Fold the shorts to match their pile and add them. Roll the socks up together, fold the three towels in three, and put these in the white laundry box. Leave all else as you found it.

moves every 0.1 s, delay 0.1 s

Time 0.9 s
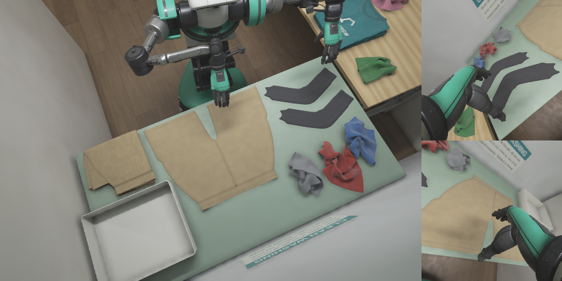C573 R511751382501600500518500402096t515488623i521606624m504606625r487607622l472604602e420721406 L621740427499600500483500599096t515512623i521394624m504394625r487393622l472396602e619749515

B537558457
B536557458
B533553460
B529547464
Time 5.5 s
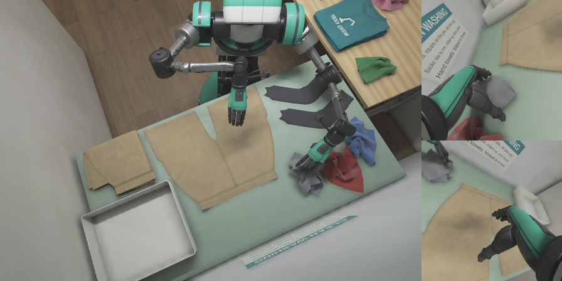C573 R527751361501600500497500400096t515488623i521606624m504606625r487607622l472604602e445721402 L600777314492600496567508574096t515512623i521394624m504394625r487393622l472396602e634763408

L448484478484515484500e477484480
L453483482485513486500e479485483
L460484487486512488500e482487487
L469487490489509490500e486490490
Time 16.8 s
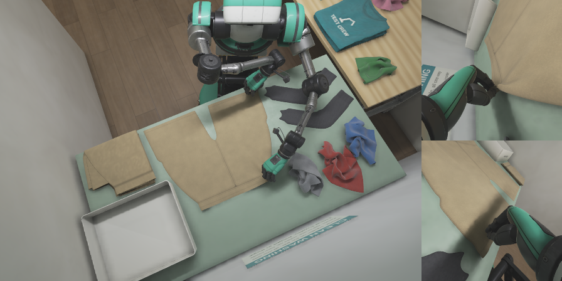C573 R548786401495600497419494441000t513542624i522549625m503550625r488551622l472553609e493720395 L563786296512590457588510546000t516454621i518441625m504445624r488448622l473447609e618763398

Rt501470500i501531500m501528500r500524500l500524500
R499499501i499521499l501517499
R499499502i499511498m501511499r501510499l502510498
R499500502501500499500t501497500r500506499l502507499
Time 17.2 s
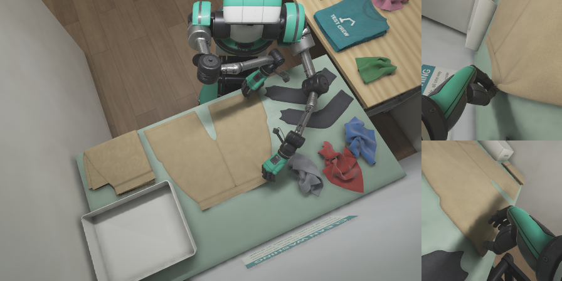C573 R548786401496600497419495441044t514516625i523576627m504575626r487575623l471576611e493720395 L563786296512590457588510546000t516454621i518441625m504445624r488448622l473447609e618763398

R500500502r500504499
R500500502
R500500503i499500500
R499501503t501501500
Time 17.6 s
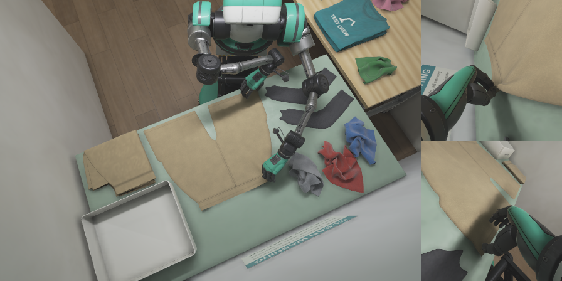C573 R548786402497600498419496441057t514510624i522583626m504582626r487582621l473585610e492720394 L563786296512590457588510546000t516454621i518441625m504445624r488448622l473447609e618763398

hold
R499500502501500499500
R500500502
R500501503
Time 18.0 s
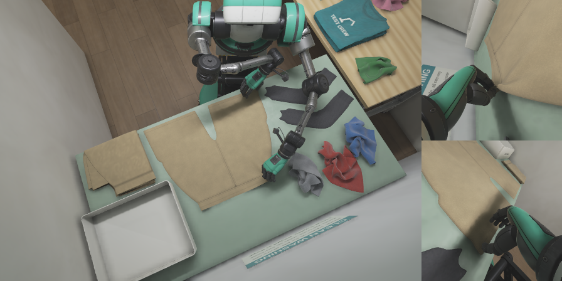C573 R548787403497600498419497441056t515511624i521583626m504582626r487583621l473585610e492720394 L563786296512590457588510546000t516454621i518441625m504445624r488448622l473447609e618763398

R500501503
R500501503
R500502503
R499504504
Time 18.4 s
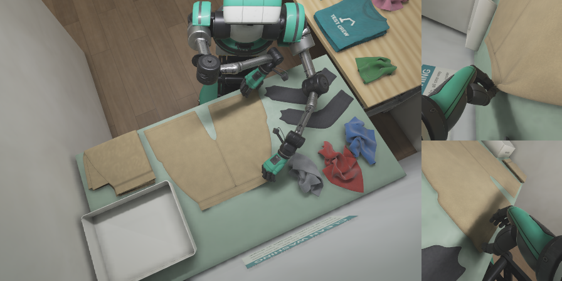C573 R548787404498600499419497441056t515511624i521583626m504582626r487583621l473585610e492721394 L563786296512590457588510546000t516454621i518441625m504445624r488448622l473447609e618763398

R500506504
R500507504
R500508503
R500507502
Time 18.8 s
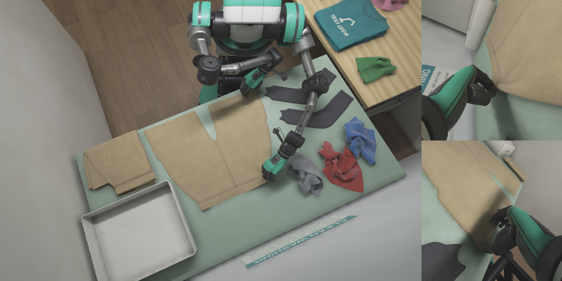C573 R548789406498600498419497441056t515511624i521583626m504582626r487583621l473585610e493722394 L563786296512590457588510546000t516454621i518441625m504445624r488448622l473447609e618763398

R500505501
R500503500
R500503500
R500503500
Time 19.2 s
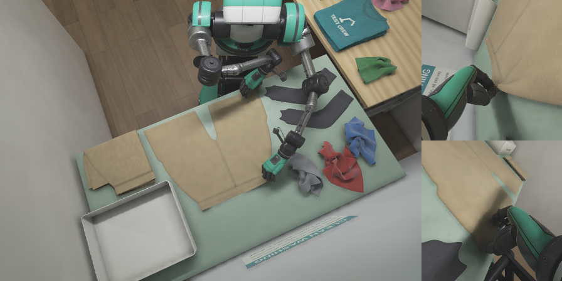C573 R548792406498600499419497441056t515511624i521583626m504582626r487583621l473585610e494723394 L563786296512590457588510546000t516454621i518441625m504445624r488448622l473447609e618763398

R500503500
Rr500498500l500497500
R499503500500500500500t500507500i500497500m500498500r500494500l500494500
Rt501518498i500491499m500495499
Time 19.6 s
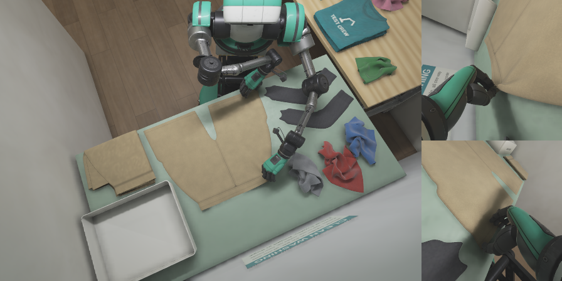C573 R548792406498600499419498441056t515512624i521583626m504582626r487582621l473583610e493723394 L563786296512590457588510546000t516454621i518441625m504445624r488448622l473447609e618763398

R499503500t502530494i500485498m500491498
R499503499t503534491i500482497m500488498r500496500l500496500
Rt502521494i500486497m500490498r500494500l500493500
Rt501507498i500491498m500494499r500494500
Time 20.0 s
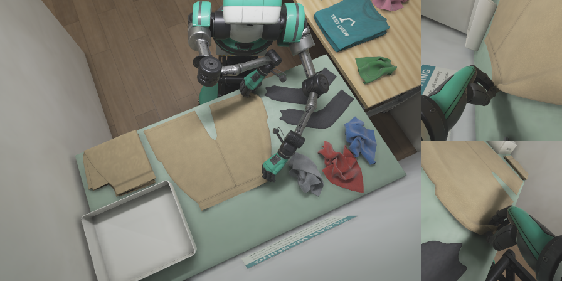C573 R548793406498600499419498441018t517539619i521570624m504573624r487576621l473578610e493723394 L562786296512590457588510546000t516454621i518441625m504445624r488448622l473447609e618763398

R499501501t499491504i500499500m500500501r500498500l500498500
Rt498480507i500504502m500503502l500501500
Rt498477506i500507502m500504502r500502500l500502500
R499501500500500501500t499486504i500505502m500502502r500499500l500500499
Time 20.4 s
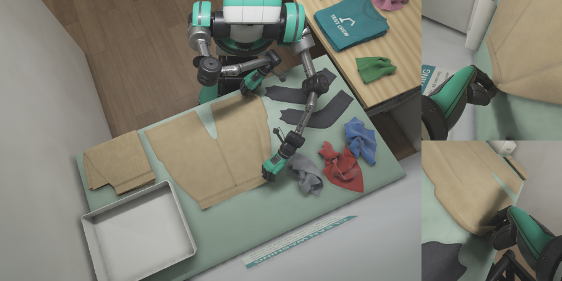C573 R547793406498600498419497441019t516534622i521567624m504569624r487572621l473574610e493723394 L563786296512590457588510546000t516454621i518441625m504445624r488448622l473447609e618763398

Rt499491502m499501501e500505499
Rt499496501r500496500l500497500
R499503500t500504499i500497499m500499499r500494500l500494500
R499503500t501511497i500493498m500497499
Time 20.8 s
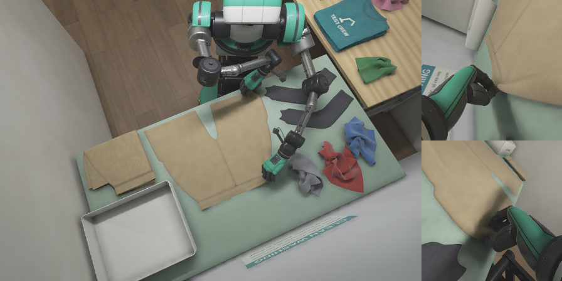C573 R547792406497600498419497441028t515527624i521570626m504571625r487569621l473572609e493724394 L563786296512590457588510546000t516454621i518441625m504445624r488448622l473447609e618763398

Rt501517496i500491498m500496499
Rt501514496m500496499
Rt500506499m500498500r500499500l500499500
R500501501500500500500t500498501i499498500r500498500l500498500
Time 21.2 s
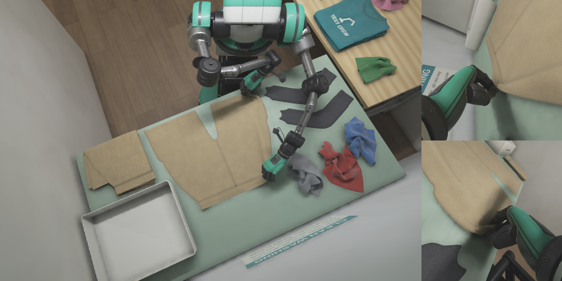C573 R547793405497600498419496441008t516543620i521564624m504566624r487565621l473567609e493724394 L562786296512590457588510546000t516454621i518441625m504445624r488448622l473447609e618763398

Rt499494503i500499501r500498500l500497500
Rr500498500
Rt499495502m500500501r500498500l500498500
Rt500496501m500499501r500498500l500498500
Rt500496501r500498500
Ri499500500
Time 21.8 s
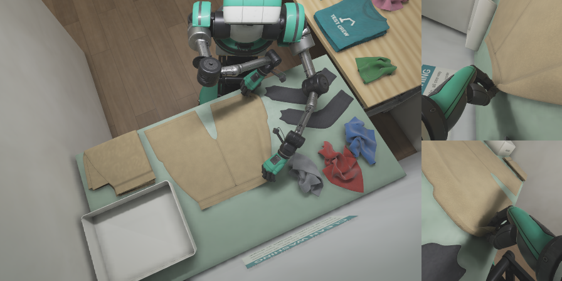C573 R547793405497600498419496441013t515537623i521564625m504566625r487562621l472564609e493724394 L563786296512590457588510546000t516454621i518441625m504445624r488448622l473447609e618763398

Rt500497501i500501500
Rt500497501
Rt500496501r500501500l500501500
Rt500495501i500499500m500499500r500503500l500503500
Rt500500501r500500501l500500501
Rt501506498i500496499m500498499r500499500l500499500
Rt501512496i499493498m500496499
Rt501514495i499492498m500496499r500499500l500498500
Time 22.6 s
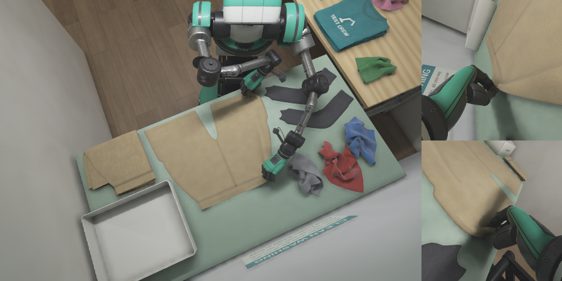C573 R547793405497600498419496441015t515535623i521564625m504565625r487562622l472564610e493724394 L563786296512590457588510546000t516454621i518441625m504445624r488448622l473447609e618763398

Rt502519492i499488496m500494498r500499500
Rt503521490i500485495m500493498
R500501501r500499500l500499500
Rt503520490i499484494m501493498r500498500l500499500
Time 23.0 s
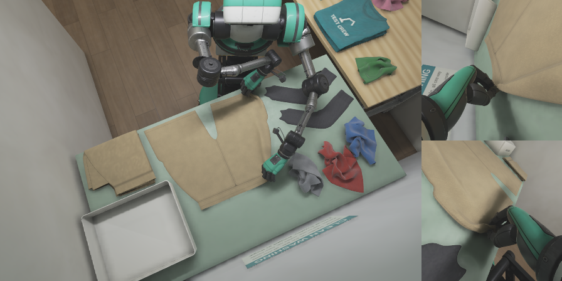C573 R547793405497600498419496441000t516546620i521561624m504561624r487560622l472562609e493724394 L562786296512590457588510546000t516454621i518441625m504445624r488448622l473447609e618763398

Ri499483494l500498500
R500500501t503521489m500492497r500498500l500498500
Ri499482494m500492497r500498500
Rl500499500
Rt502522488i498482493m501492497l500499500
Ri498481493r500499500l500498500
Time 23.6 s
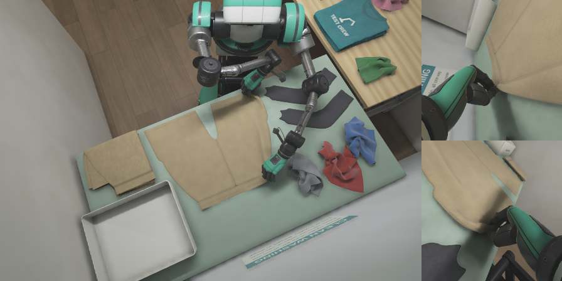C573 R547792405497600498419496441000t516546621i521561625m504560624r487557622l472559609e493724394 L563786296512590457588510546000t516454621i518441625m504445624r488448622l473447609e618763398

Rm500491497
Rr500499500
Rt503523488r500499500
Rr500499500
R500500501t503524487i500481492l500499500
R497494499i500480492m501491496r500499500 L499497500500499499500
R494486498501500499500 L498495499501499498500
R492480496501500498500t503524487 L496494499501500498500
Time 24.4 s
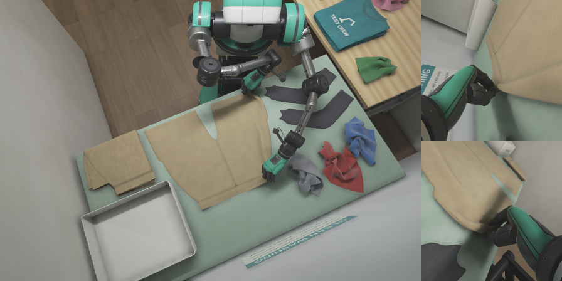C573 R547792405497600498419496441000t516546621i520561625m504560625r487555622l472557609e492724394 L563786296512590457588510546000t516454621i518441625m504445624r488448622l473447609e617763398

R491479495502500498500e482486501 L496494499502500498500
R490480495502500498500e483479504 L497494499501500497500
R489481495502500498500e483473507 L497494499501500497500
R489481496501501498500e482471509 L497495500501500498500e496495497
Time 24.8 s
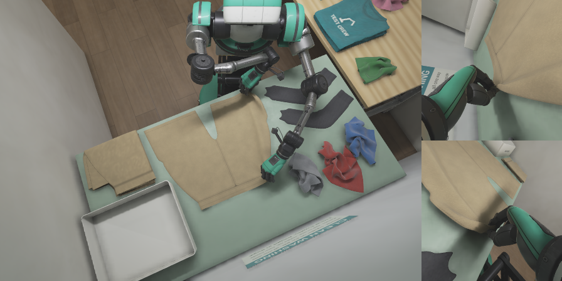C573 R543784403500600500419500441000t516546621i521561625m504559625r487554622l472556609e485718394 L561783296516590459588506546000t516454621i518441625m504445624r488448622l473447609e615760396

R488481495501501498500e481472510 L496494499501500498500
R488482495502500498500e481475511 L497497499502500497500
R487482494502500498500e481475513 L496495498
R487483494502500498500e480476514 L497494499
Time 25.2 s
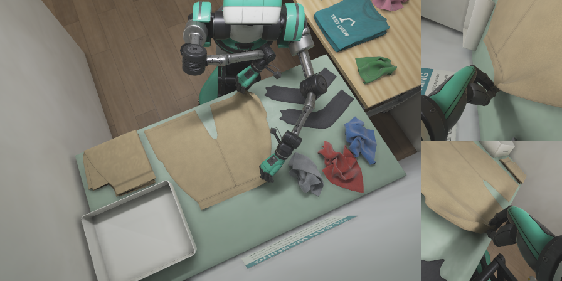C573 R538776401503600502419504441000t516546621i521561625m504559625r487554622l472556609e478707398 L560782295519590461589501546000t516454621i518441625m504445624r488448622l473447609e613758394

R486483494502500498500e478478515 L497496500500500499500
R485484493502500497500e477480516 L497496499
R484484493502500497500e477480518 L496496498
R484484493502500497500e477483518 L496495498
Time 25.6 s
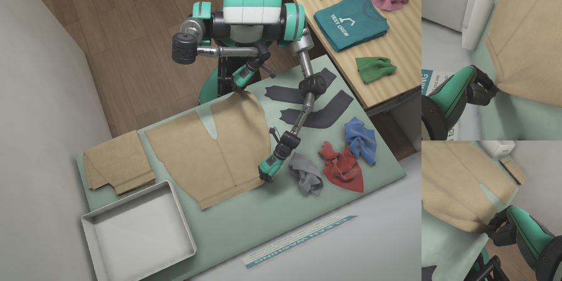C573 R533769398506600505420508441000t516546621i521561625m504559625r487554622l472556609e469697404 L559780295520590461589500546000t516454621i518441625m504445624r488448622l473447609e611756393

R483485493503500498500e475490515 L497496499
R482485492503500497500 L497496499
R481485491502500497500 L496497498
R480486491501500497500 L495497498
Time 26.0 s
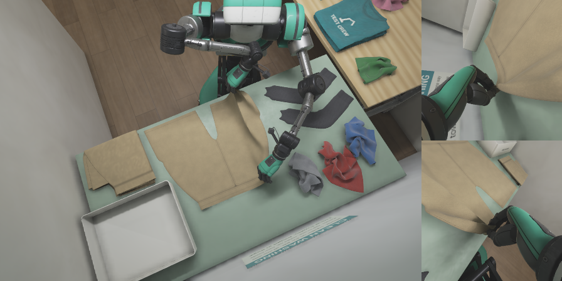C573 R526763395511599508420513441000t516546621i521561625m504559625r487554622l472556609e458693410 L558778294520590461589500546000t516454621i518441625m504445624r488448622l473447609e610755392

R480487492502500498500 L496496499
R479487492502500498500 L497496499
R480487491502500498500 L496497498
R486492494501500498500
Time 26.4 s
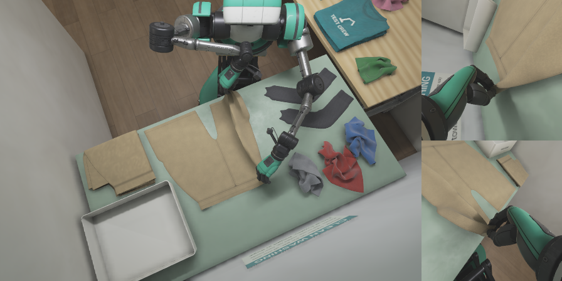C573 R519758392514598511421518442000t516546621i521561625m504559625r487554622l472556609e447695414 L556777294520590461589500546000t516454621i518441625m504445624r488448622l473447609e608754392

hold
hold
hold
hold
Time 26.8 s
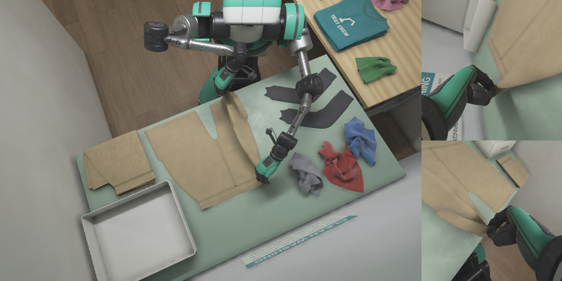C573 R514755390516598512421520442000t516546621i521561625m504559625r487554622l472556609e443696416 L555777293520590461589500546000t516454621i518441625m504445624r488448622l473447609e607754391

R500499500
hold
B501498500
B505490500
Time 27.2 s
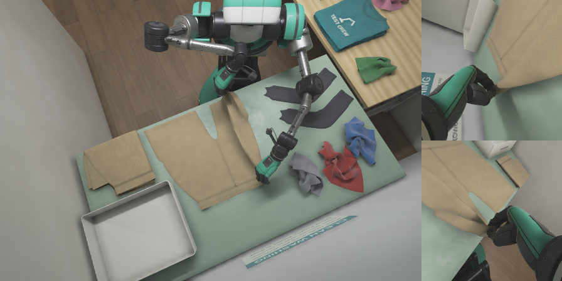C573 R514755389516598512421520442000t516546621i521561625m504559625r487554622l472556609e443696416 L555777293520590461589500546000t516454621i518441625m504445624r488448622l473447609e607754391

B510478500
B516466500
B521456500
B525448500
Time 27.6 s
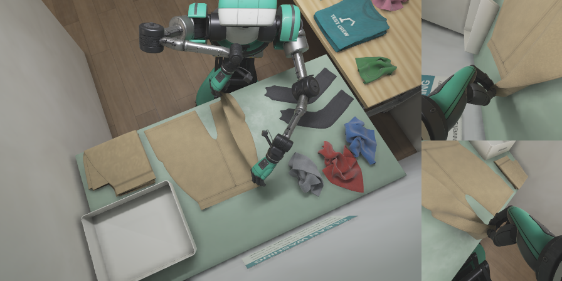C573 R507755386515598512421519442000t516546621i521561625m504559625r487554622l472556609e435696413 L548777290520590461589500546000t516454621i518441625m504445624r488448622l473447609e599754388

B528443500
B529441500
B528441500
B526444500
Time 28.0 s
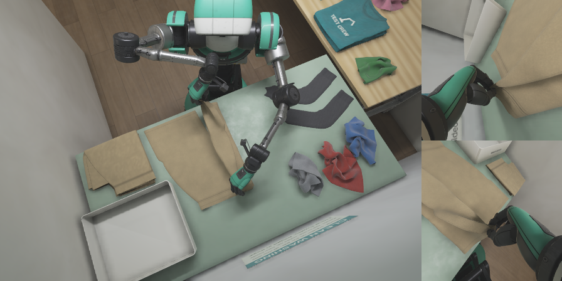C573 R483755376516598512421520442000t516546621i521561625m504559625r487554622l472556609e412696402 L524777279520590461589500546000t516454621i518441625m504445624r488448622l473447609e576754378

B524450500
B520459500
B515469500
B509481500
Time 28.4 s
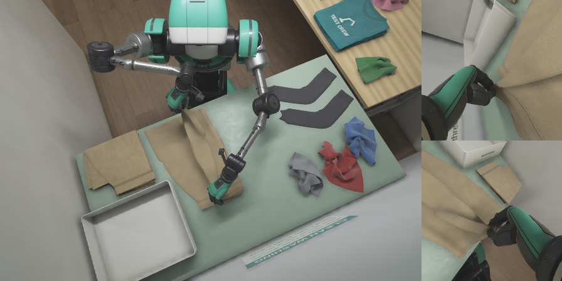C573 R463755367516598512421520442000t516546621i521561625m504559625r487554622l472556609e391696393 L504777271521590461589500546000t516454621i518441625m504445624r488448622l473447609e555754369

hold
L503498502
hold
hold
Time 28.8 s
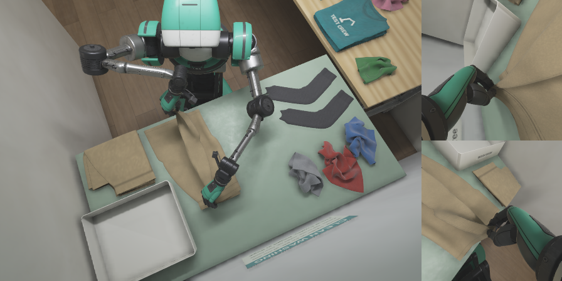C573 R457755365516598512421520442000t516546621i521561625m504559625r487554622l472556609e386696391 L498777268521590461589500546000t516454621i518441625m504445624r488448622l473447609e550754367

hold
hold
hold
hold
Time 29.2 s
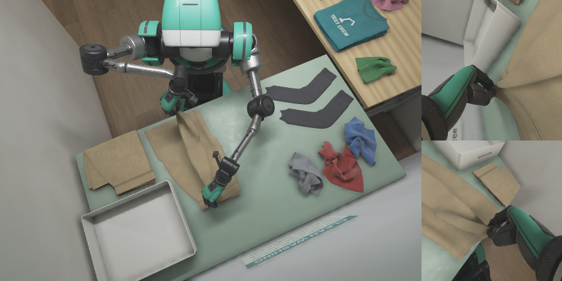C573 R457755365516598512421520442000t516546621i521561625m504559625r487554622l472556609e386696391 L498777268520590461589500546000t516454621i518441625m504445624r488448622l473447609e550754367

hold
hold
hold
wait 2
R494501499504501494500 L498500499501500495500
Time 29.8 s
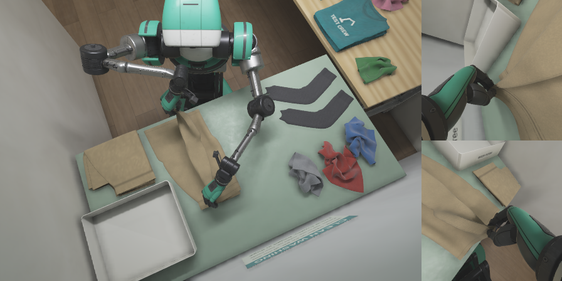C573 R457755365516598512421520442000t516546621i521561625m504559625r487554622l472556609e386696391 L498777268520590461589500546000t516454621i518441625m504445624r488448622l473447609e550754367

R487502497508503487500 L496501498502500491500
R482505496511504483500 L493501498502501488500
R481506496511504483500 L493502498502501488500
R482508496510503484500 L494503498502501488500
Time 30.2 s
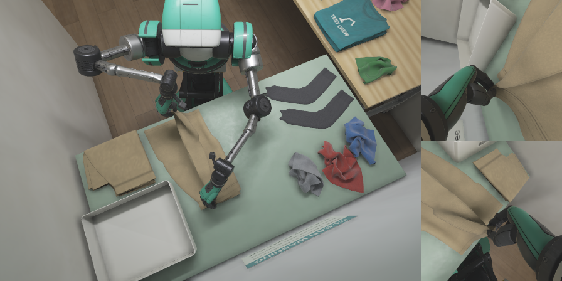C573 R453757364533592522424540449000t516545621i521561625m504559625r487554622l472556609e377703394 L497778268531588463588488545000t516454621i518441625m504445624r488448622l473447609e546751365

R482508495510503484500 L496504498502500488500
R481510494511503484500 L495504498502500488500
R480511493510503484500 L495505498502501489500
R479514493508502487500 L495505499501501493500
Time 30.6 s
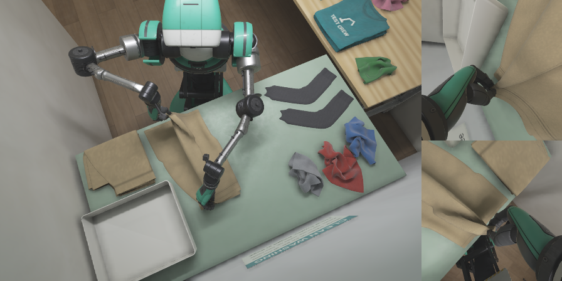C573 R446760361554578533434563460000t516545621i521560625m504559625r487554622l472556609e365714401 L496779267545582466585472545000t516454621i518441625m504445624r488448622l473447609e537746363

R479516493506501491500 L497505499500500496500
R479520492505500493500 L498506499
R478524491504500493500 L497507499
R476528491504500492500e491514513 L497508499501500500500
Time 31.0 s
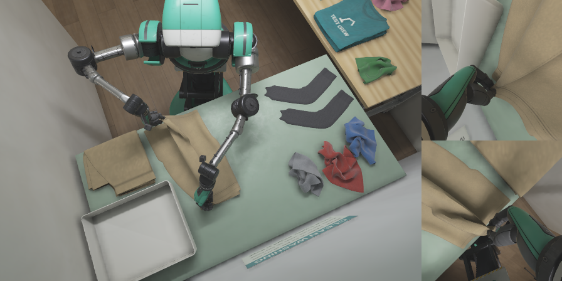C573 R437767358564566539443575466000t516545621i521560625m504559625r487554622l472556609e359723407 L494782266550580467583467544000t516454621i518441625m504445624r488448622l473447609e531744363

R474531490504501492500 L497508498
R473534490504501493500 L497509499500500499500
R475535490504500494500 L497509499
R484523494502500496500 L499506500
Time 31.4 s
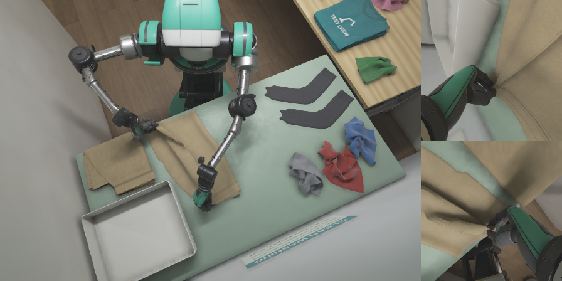C573 R427780354571556542451583472000t516545621i521560625m504559625r487554622l472556609e356729412 L493785266550580467583466544000t516454621i518441625m504445624r488448622l473447609e528745363

hold
hold
hold
R500499500
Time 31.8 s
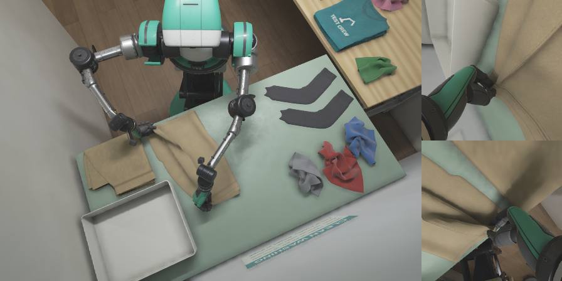C573 R424784353573554542453584473000t516545621i521560625m504558624r487554622l472556609e355731413 L493786266550580467583466544000t516454621i518441625m504445624r488448622l473447609e528746363

hold
hold
hold
L500499500
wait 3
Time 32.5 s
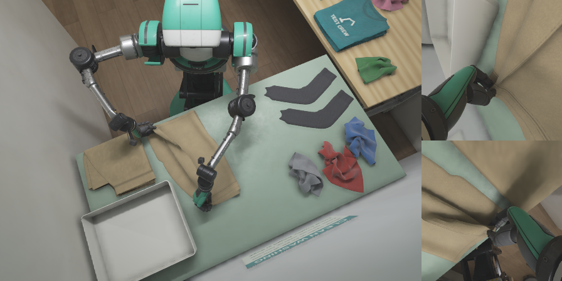C573 R424784353573554542453584472000t516545621i521560625m504558624r487554622l472556609e355731413 L493786266550580467583466544000t516454621i518441625m504445624r488448622l473447609e528745363

R500500500t503524487i499481493m500492497 L500500500l500499500
R500501500t501511494i499490496m500499498r500506501l500506501 L500501500t502490495i502510496m500499499r499493501l499493501
Rt499488502i500506500m500511501r500512500l498515501 Lt500513502i503494500m500487501r500486501l499486501
R499501501t499473503i500516500m500517501r500521500l500519500 L500501500t499529504i502484500m500479501r500476500l500481500
Rt499470503i500518500m500516501l501512499 L500501501t498531503i501482500m500481501r500482499
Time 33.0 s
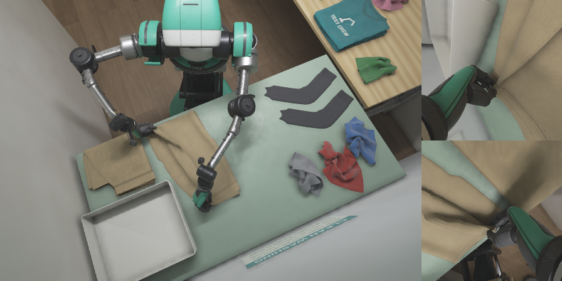C573 R424785352572554542453584472008t516540622i521562625m504564625r487563622l471567611e355731413 L493787265550580467583466544006t516459622i520438625m504437625r487438623l472436610e528746363

R499501500t499481501i500512500l501509499 L500501501t499520501i500488500m500490500l501490499
Rt500493500i500503500r500504500l501505499 Lt500507500i500496500l500493499
Rt500499500 L500500500t500501500
R499500500 L499500500t500499500
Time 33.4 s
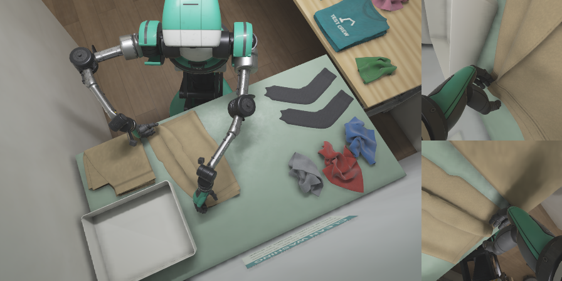C573 R424785352572554542453584472046t515516624i521578625m504577625r487577622l472578609e355731413 L493787266550580467583466544046t515484624i521423625m504423625r487423622l472423609e528746363

Rt500501500
R498500500
R498500499
L499500500
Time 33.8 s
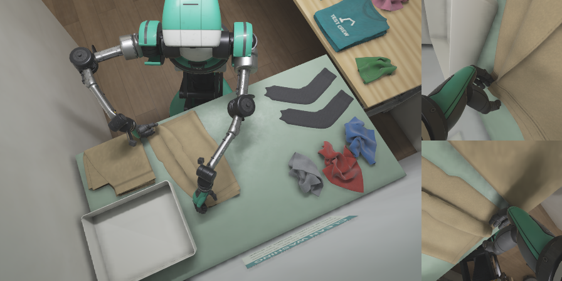C573 R423785352572554542453584472045t515517624i521577625m504577625r487577622l473579609e355732413 L493787266550580467583466544045t515483624i521423625m504423625r487423622l472421609e527746363

R498499499 L499499500
R496498499 L499497500500500501500
R492498497 L499495500499500502500
R489497495 L499493501498500503500
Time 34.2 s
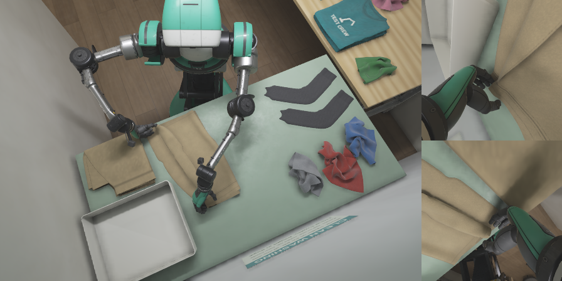C573 R422785352572554542453584473045t515517624i521577625m504577625r487577622l473579609e355732413 L492787265550580467583467544045t515483624i521423625m504423625r487423622l472421609e527746364

R485495494 L498491502498500503500
R483494493 L498488502499500503500
R482493493 L497487502499500503500
R484492493 L498486502498500504500
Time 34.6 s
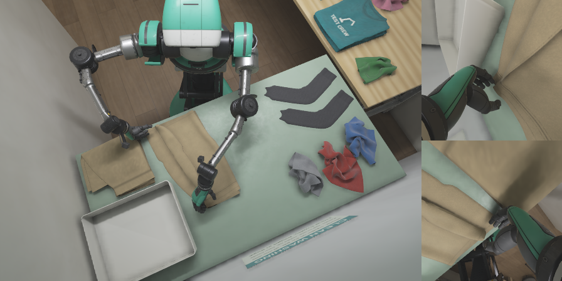C573 R416783349573554542453584473045t515517624i521577625m504576625r487577622l473579609e355732414 L491783266546582465585471544045t515483624i521423625m504423625r487423622l472421609e530746363

R487491494500499500500t500497500i500503500m500504500r500503500l500503500 L498486503499499504500t500503500i500498500m500497500r500497500l500497500
R491490494498495503500t500492500i500508500m500510500r500507500l500507500 L498486504500496505500t500508500i500493500m500493500r500492500l500492500
R494489494495490506500t500493500i500507500m500511500 L498486506501493506500t500507500m500493500
R496487493493488507500m500510500l500504500e504490492 L498486508502491506500
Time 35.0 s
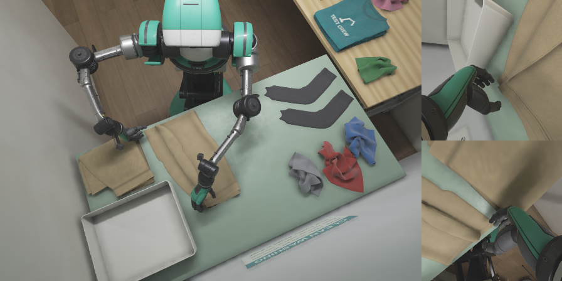C573 R411779347569557545452582469055t515512624i521582625m504582625r487582622l472584609e355731413 L490777267542584465585477548054t515488624i521418626m504418625r487418622l472415609e534746363

R498484492493487507500m500502500 L497485510502491506500
R499482490493487507500m500498500 L497483512502491506500
R501482490493487507500 L497483514502491507500
R502481489493488507500m500498500 L496483516502490507500e511497500
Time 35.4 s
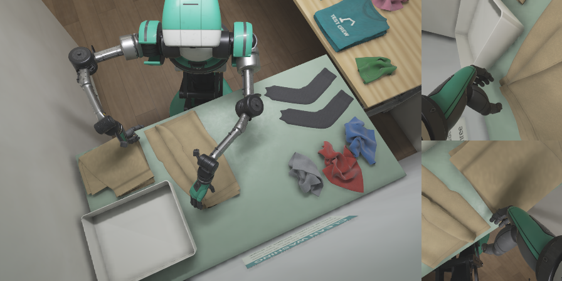C573 R409773343554568550452574452061t515509624i521584625m504586625r487584622l472587609e357727410 L489771272538588473580483558059t515490624i521416625m504416625r487415622l472413609e536746363

R503479488493488507500 L496483518503490507500
R504477488493488507500m500499500 L496481519503491506500
R505478489494488507500 L496482518502492506500
R503486493496492505500 L498488512501494504500
